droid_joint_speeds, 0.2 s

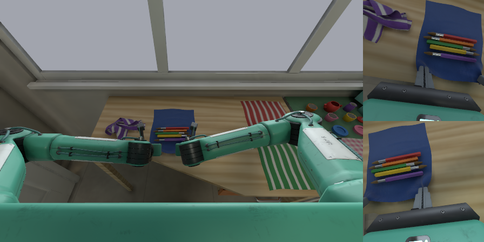R joints 63 24 -102 123 26 -94 103, 448 -34 783, 53 -1 -85, 1 -100 2, 2. L joints 58 42 -97 131 22 -86 95, 446 136 782, 52 0 -85, 0 -100 1, 2. Torso joints 612. Base. Head 0 52. Camera 130 1 1395, 61 0 -79, 0 -100 0

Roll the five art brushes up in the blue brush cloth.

[0.17, 0.04, 0.18, -0.08, 0.59, 0.12, -0.18, 1.00, 0.19, 0.03, 0.18, -0.07, 0.67, 0.06, -0.24, 0.95, -0.004, 0.000, 0.000, 0.00, 0.00, 0.00]
